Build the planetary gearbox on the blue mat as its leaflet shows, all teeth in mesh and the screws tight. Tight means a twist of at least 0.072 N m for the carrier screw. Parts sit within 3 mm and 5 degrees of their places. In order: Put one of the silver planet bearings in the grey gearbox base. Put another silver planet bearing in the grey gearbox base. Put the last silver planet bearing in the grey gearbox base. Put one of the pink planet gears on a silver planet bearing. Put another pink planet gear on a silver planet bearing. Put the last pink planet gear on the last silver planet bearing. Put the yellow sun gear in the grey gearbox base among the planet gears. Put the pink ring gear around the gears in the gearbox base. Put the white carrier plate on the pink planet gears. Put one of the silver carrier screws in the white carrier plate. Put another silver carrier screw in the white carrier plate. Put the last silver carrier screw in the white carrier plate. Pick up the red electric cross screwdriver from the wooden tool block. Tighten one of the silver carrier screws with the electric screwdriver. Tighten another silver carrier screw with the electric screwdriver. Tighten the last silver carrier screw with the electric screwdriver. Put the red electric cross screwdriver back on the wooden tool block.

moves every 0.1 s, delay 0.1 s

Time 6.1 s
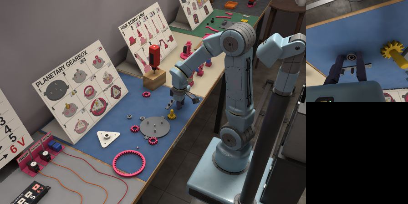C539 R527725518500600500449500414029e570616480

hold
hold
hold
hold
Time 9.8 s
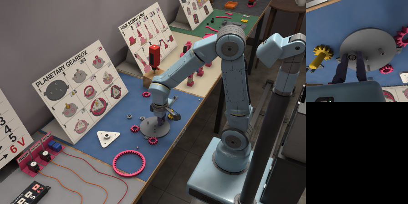C539 R504723488501600500449500414021e563616475

hold
R500502500500500500510
R500502500500500500508
hold
hold
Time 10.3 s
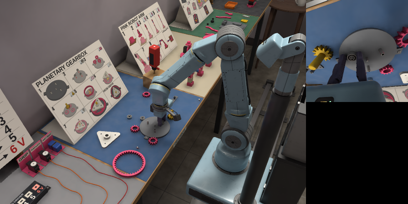C539 R504724488501600500449500414029e562617475

hold
R499498500
R499495499
R499490499
R499485499
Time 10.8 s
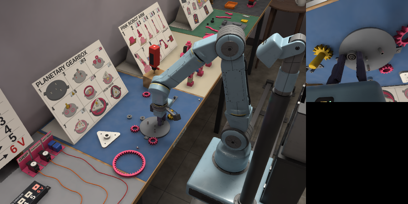C539 R504723488500600500449500414029e563616475

R495483502500503500500
R489486505500507500500
R478493509500510500500
R468498513500513500507
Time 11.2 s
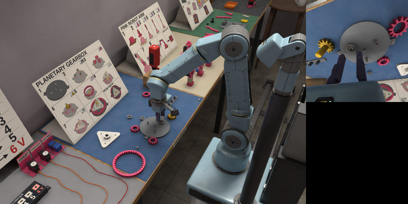C539 R502716489500600500444500417029e565616474

R462500517500516500500
R462500517500517501500
R472501512500512501500
R484500507500507500500
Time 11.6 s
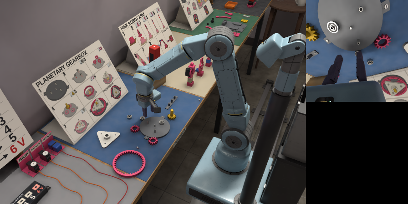C539 R486715496500600500427500432036e553620480

R492499503500504500500
R496500501
R499500501
hold
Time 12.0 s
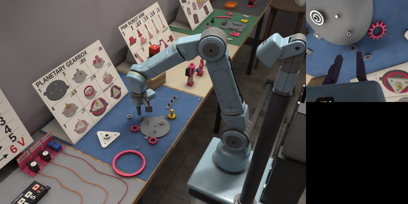C539 R482715498500600500422500437036e549621481

hold
hold
hold
R500505500
R500511500
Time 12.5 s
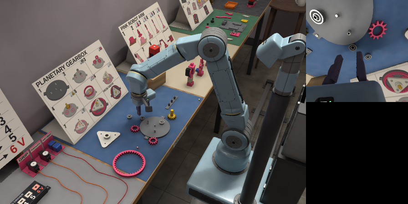C539 R482716498500600500422500437036e549621481

R500516500
R500519500
R500517500
R500512500
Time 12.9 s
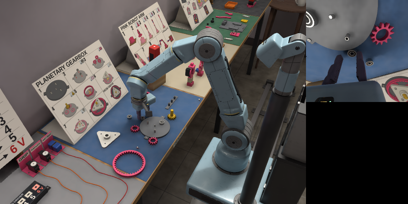C539 R482723498500600500422500437036e546623483

R501506500
hold
R500500500
R500500500500500500464
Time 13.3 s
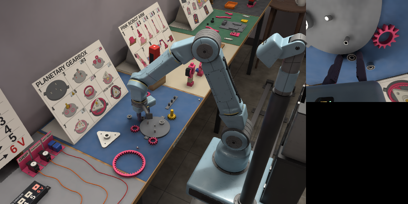C539 R482725498500600500422500437036e544623483

hold
hold
hold
hold
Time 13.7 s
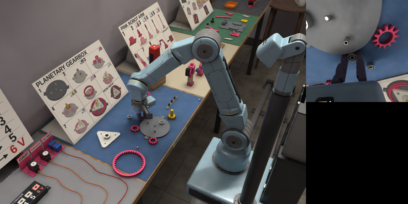C539 R482725498500600500423500437022e544623483

hold
hold
hold
R500492499
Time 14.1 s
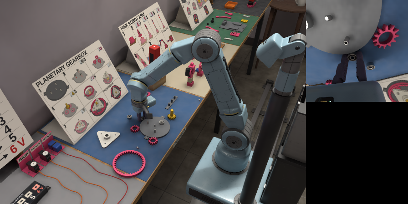C539 R482725498500600500423500437021e544623483

R502484497
R509482488
R514484480
R514488480
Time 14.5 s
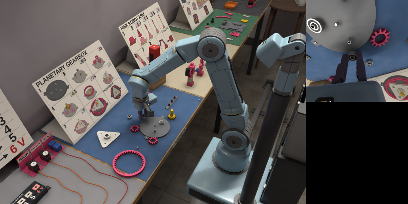C539 R484719494500600500422500437021e548621481

R510493485
R506497492
R503499496
hold
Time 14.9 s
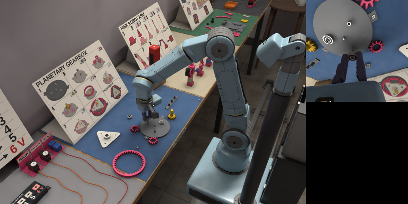C539 R488716489500600500422500437021e554619477

hold
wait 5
R500503500
R500506500
R500507500
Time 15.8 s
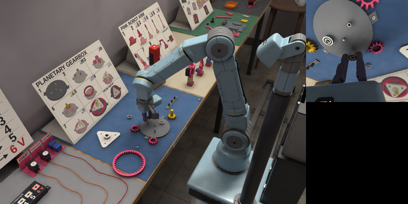C539 R488717489500600500423500437021e554619477

R500505500
R500505500
R500507500
R500510500
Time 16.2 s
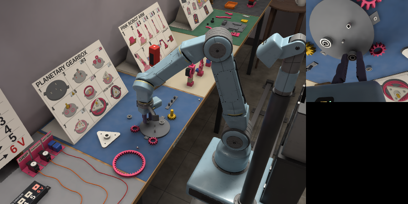C539 R488720489500600500422500437021e553619477

R500512500
R500508500
hold
hold
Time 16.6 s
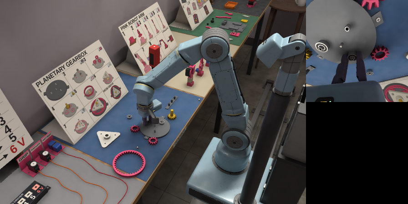C539 R488723489500600500422500437021e550620478

R500501500500500500510
R500501500500500500508
hold
hold
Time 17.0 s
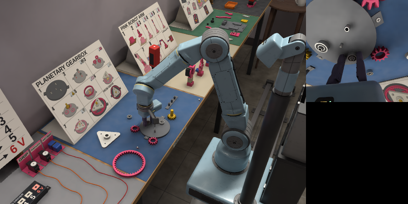C539 R488724489500600500422500437029e550620478

R499499500
R499497499
R499493499
R499487499
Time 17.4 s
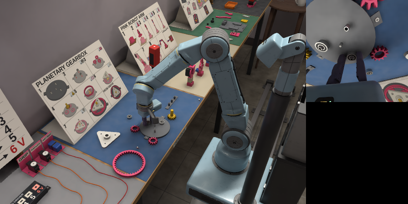C539 R488723488500600500423500437029e550620478

R497484501
R493484504
R485489510
R475495515
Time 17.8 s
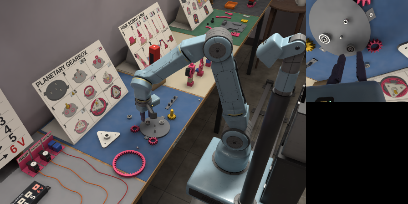C539 R486717489500600500422500437029e553619477

R466500519499500500507
R462500521
R467500519
R479501512e485510511
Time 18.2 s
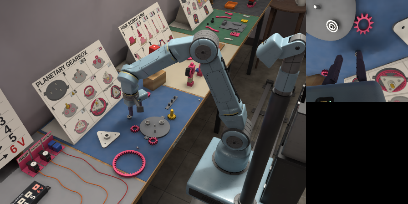C539 R473715497500600499422500437036e542624483

R490500506e493505507
R495500503e497502503
R498500501
hold
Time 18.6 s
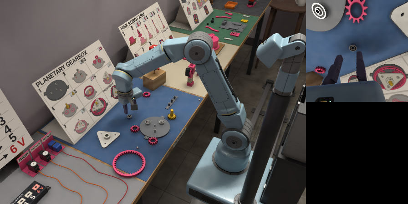C539 R467716501500600500422500437036e538627486

hold
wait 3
R500505500
R500510500
R499516500
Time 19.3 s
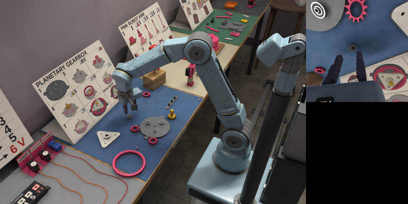C539 R467716501500600500422500437036e537627486

R500519500
R500517500
R500512500
hold
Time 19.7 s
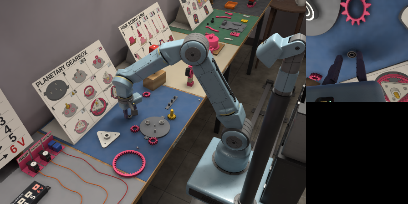C539 R467724501500600500422500437036e534629487

R500502500
hold
R500500500500500500464
hold
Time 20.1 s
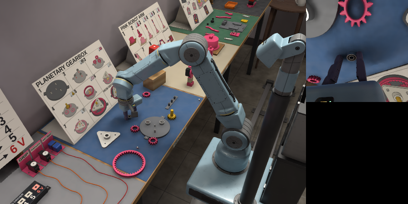C539 R467725501500600500422500437036e534630488

hold
hold
hold
hold
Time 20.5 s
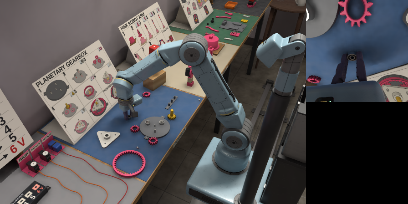C539 R467725501500600500422500437021e534629488

hold
hold
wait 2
R500494500
R501488499
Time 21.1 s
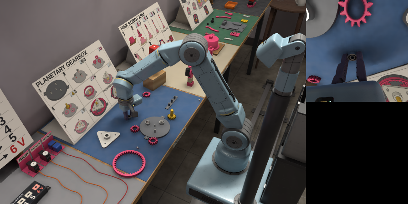C539 R467725501500600500422500437021e534629488

R507486494
R513488488
R524490480
R533494473
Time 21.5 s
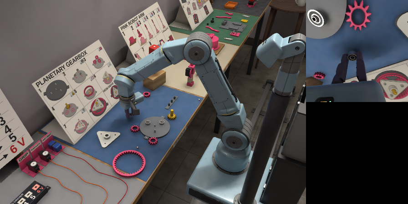C539 R469720498500600500422500437021e538626485

R539495467
R540495466
R537496468
R532496473
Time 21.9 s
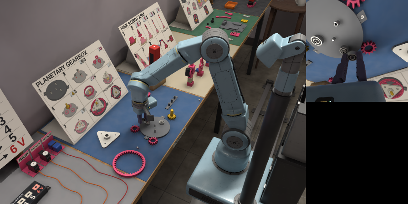C539 R485717485500600500422500437021e552620477

R522497481
R513498489
R505500495
R502500498
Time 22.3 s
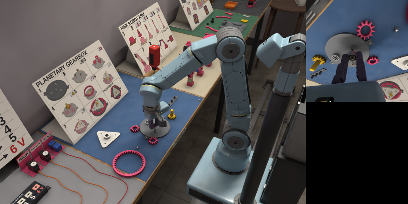C539 R495716476500600500422500437021e561617472

hold
hold
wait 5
R500503500
R500506500
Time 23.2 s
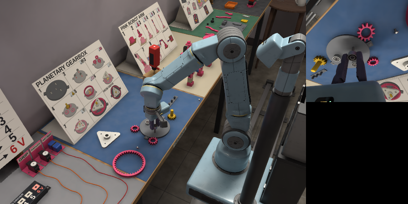C539 R496716475500600499422500437021e562617472

R500507500
R500506500
R500506500
R500507500
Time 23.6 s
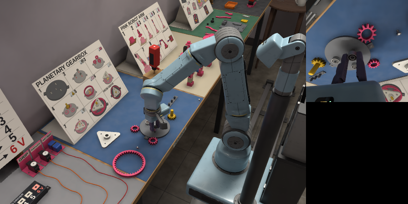C539 R496719475500600500422500437021e560617472

R500510500
R500512500
R500508500
hold
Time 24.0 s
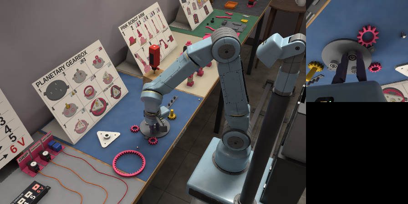C539 R496723475500600499422500437021e557618473

hold
R500501500500500500510
R500501500500500500508
hold
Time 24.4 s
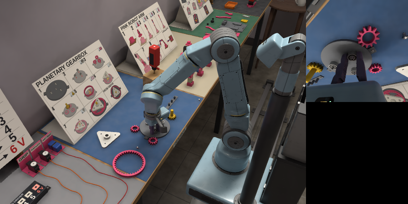C539 R496723475500600500422500437026e557618473

hold
R500499500
R499497499
R499493499
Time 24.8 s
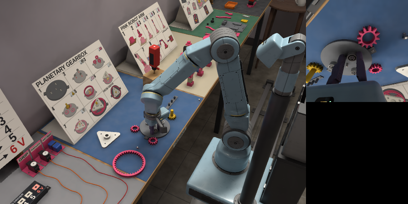C539 R496723475500600500422500437029e557618473

R499487499
R499484498500502500500
R498484495500506500500
R496488490500512500500
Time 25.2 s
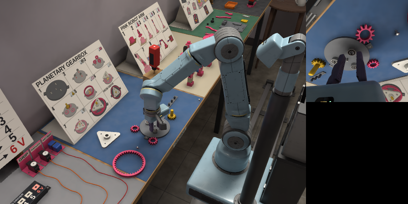C539 R495718474500600500421500439029e560617472

R494494485500518500500
R492499482500522500525
R492501480500524500500
R493500483500521500500
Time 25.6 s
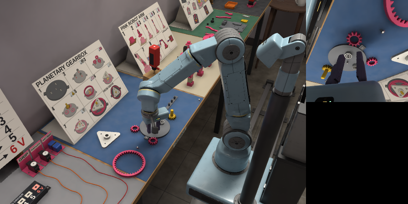C539 R493715468500600500407500464035e560617470

R495500489500514500500
R497500494500508500500
hold
R500500499500501500500
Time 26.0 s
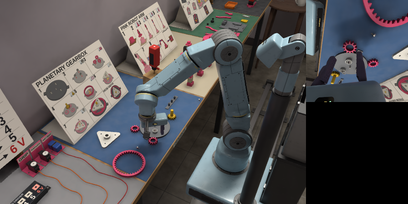C539 R491715463500600500402500482054e557617469

hold
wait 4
R500505500
R499511500
R499516500
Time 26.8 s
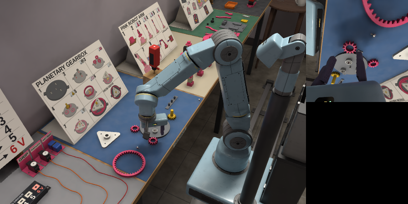C539 R491716463500600500402500482054e557618469

R500519500
R500517500
R500512500
R501506500
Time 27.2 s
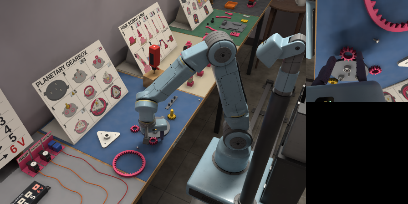C539 R490724463500600500402500482054e552619470

R500502500
hold
R500500500500501500460
R500500500500501500460
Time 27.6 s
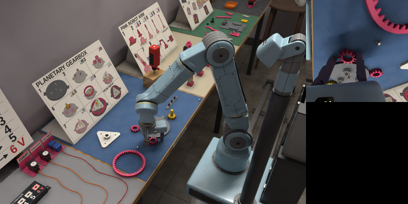C539 R490725463500600500402500482054e551619470

R500500500500500500460
R500500500500500500460
R500500500500500500490
R500500500500500500490
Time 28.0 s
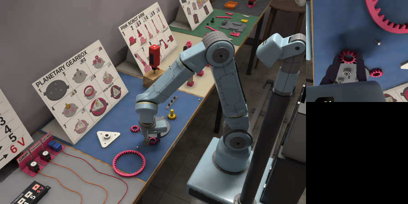C539 R490725463500600500401500483039e551619470

R500500500500500500490
hold
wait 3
R500492500
R500484501
